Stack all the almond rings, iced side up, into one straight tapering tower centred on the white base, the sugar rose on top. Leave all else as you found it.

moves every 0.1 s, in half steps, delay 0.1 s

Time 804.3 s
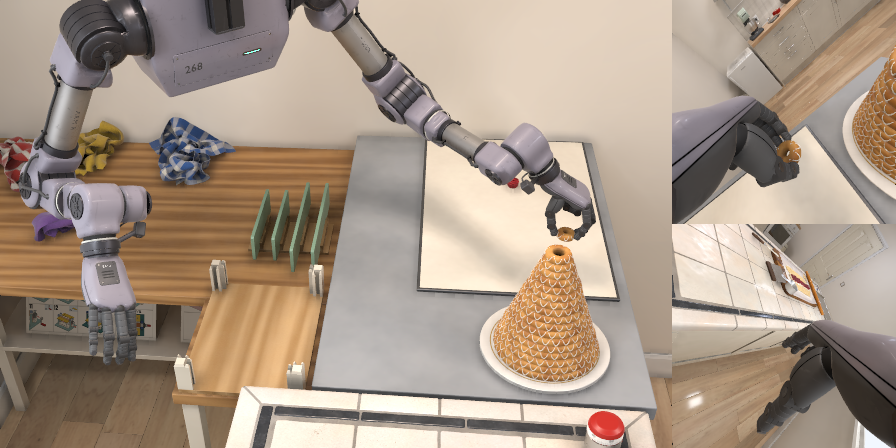C537 R396753515475596485553500415096t515488623i526605624m505606625r484606622l460602603e348734603 L610773609501600501402501520031t515478624i522432625m505432625r488458556l472461551e527729670

L477424432
L476422430500496500500
L474426428
L472430424500496500500
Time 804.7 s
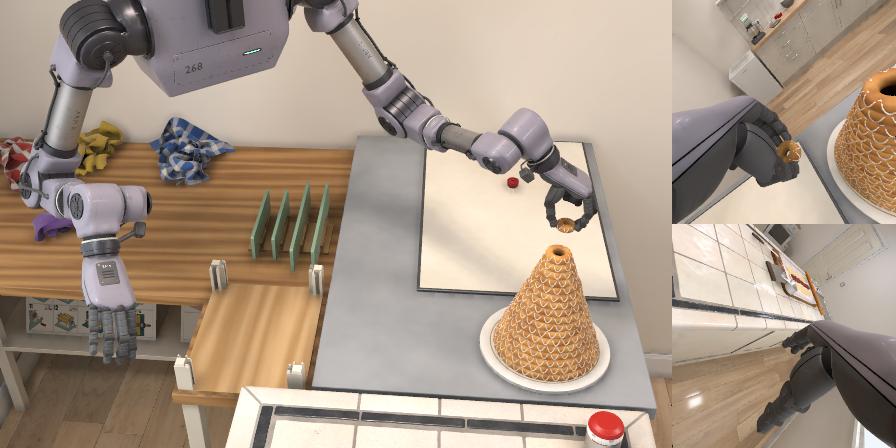C537 R396753515475596485553500415096t515488623i526605624m505606625r484606622l460602603e348734603 L606759596501600500402500517031t515478624i522432625m505432625r488458556l472461551e527730659

L469442416500496500500
L469456412500494500500
L469476414
L472492422500496500500
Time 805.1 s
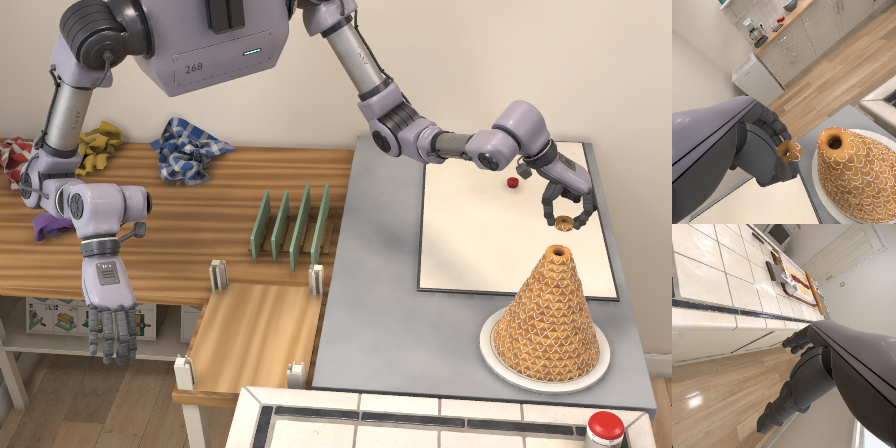C537 R396753515475596484553500415096t515488623i526605624m505606625r484606622l460602603e349734603 L599745576501600500401501513031t515478624i522432625m505432625r488458556l472461551e521727632

L480500443
L490502469500498500500
L495502488
L498502496
